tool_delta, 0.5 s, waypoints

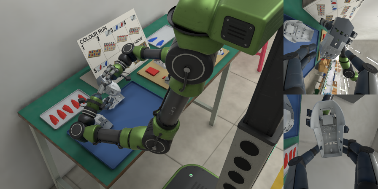R -176 890 980, -41 -22 -88, 39 -92 4, 47, tips 0 -32 145, 12 33 146, -12 31 146. L -147 900 925, 42 21 88, 5 -98 20, 74, tips 0 46 146, 12 -45 147, -12 -45 146. Base. Camera 1050, 0 70 71, 100 0 0

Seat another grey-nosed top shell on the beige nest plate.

R500500500500501499485t500520495i500481496m500482495 L500500518499500500499t500500500i500500500m500500500 B500500500
